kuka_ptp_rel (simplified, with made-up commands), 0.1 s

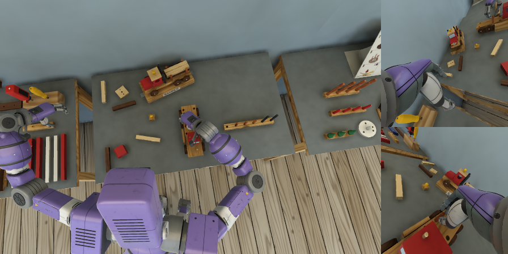R joints 85 41 -56 107 66 -65 10, 532 -58 117, 3 11 -99, 68 73 10, 15, tips 15 33 124, 23 65 125, 6 60 124, -10 42 58. L joints 51 78 9 80 95 -91 -35, 443 521 237, 0 0 -100, -88 48 0, 67, tips 15 -6 125, 24 -88 126, 6 -88 125, -10 -40 66. Torso joints 427. Base. Camera 253 -126 1181, 24 4 -97, 15 -99 0

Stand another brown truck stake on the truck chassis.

R: PTP_REL {A1 1.29, A2 0.20, A3 0.80, A4 0.28, A5 0.93, A6 -1.46, A7 0.64}
R: GRIP(21.6)
R: SET_thumb({thumb_x -0.1, thumb_y -0.7, thumb_z 1.0})
R: SET_index({index_x 0.4, index_y -1.3, index_z 0.1})
R: SET_ring({ring_x 0.0, ring_y -0.8, ring_z 1.7})
L: PTP_REL {A1 0.06, A2 0.00, A3 -0.05, A4 -0.05, A5 0.00, A6 0.00, A7 -0.03}
L: GRIP(67.9)
